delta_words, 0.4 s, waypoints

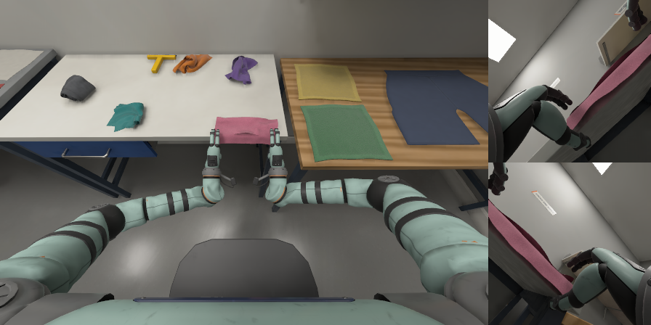R 105 489 379, 0 26 97, 0 -97 26, 62, tips 12 2 105, 18 77 106, 3 77 105. L -101 494 380, 0 26 96, 0 96 -26, 62, tips 12 -2 105, 18 -76 106, 3 -76 105. Base. Head 0 50. Camera 1305, 0 87 50, 100 0 0

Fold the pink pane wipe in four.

R right 1 near 2 close 5t500505500i499497500m500499500 L up 1 near 2 close 3t500496500i500501500m500502500 B500500500
